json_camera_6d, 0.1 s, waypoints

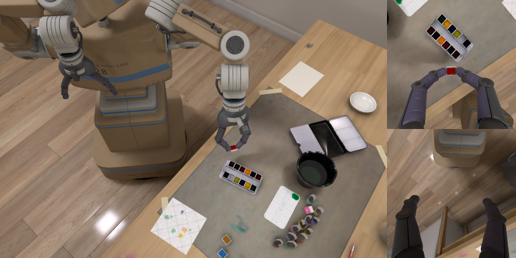R -318 -109 865, -1 52 85, 100 -8 6, 126, tips 0 -74 146, 0 74 147. L 119 50 846, 8 76 64, -96 24 -17, 16, tips 0 16 146, 0 -17 147. Camera 802, 0 -52 -85
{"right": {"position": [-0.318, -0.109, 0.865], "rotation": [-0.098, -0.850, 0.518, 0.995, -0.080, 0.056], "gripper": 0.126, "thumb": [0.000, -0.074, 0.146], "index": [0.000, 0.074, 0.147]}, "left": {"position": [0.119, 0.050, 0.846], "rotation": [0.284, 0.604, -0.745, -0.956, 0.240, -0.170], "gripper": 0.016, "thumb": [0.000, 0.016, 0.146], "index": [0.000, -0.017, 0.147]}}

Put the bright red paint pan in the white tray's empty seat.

{"right": {"position": [-0.318, -0.109, 0.864], "rotation": [-0.097, -0.849, 0.519, 0.995, -0.081, 0.054], "gripper": 0.126, "thumb": [0.000, -0.074, 0.146], "index": [0.000, 0.074, 0.147]}, "left": {"position": [0.115, 0.083, 0.827], "rotation": [0.591, 0.436, -0.679, -0.788, 0.492, -0.370], "gripper": 0.001, "thumb": [0.000, 0.012, 0.145], "index": [0.000, -0.011, 0.145]}}
